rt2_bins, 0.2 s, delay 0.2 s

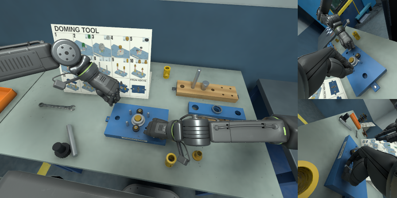R 336 29 33, 22 10 -97, 10 99 13, 0, tips 15 30 90, 16 46 91, 5 37 53, -8 35 48, -18 35 43. L 387 190 141, 0 0 -100, 13 99 0, 0, tips 12 -34 104, 19 -40 105, 5 -40 105, -8 -35 51, -18 -33 46. Base. Head 9 53. Camera 126 13 547, 59 10 -80, 16 -99 0

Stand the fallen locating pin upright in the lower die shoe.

0 128 128 128 128 128 128 255 128 128 128 128 128 128 128 128 128 128 128 128 128 128 128 128 128 128 128 128 128 254 128 128 128 128 128 128 128 128 128 128 128 128 128 128 128 128 128 128 128 128
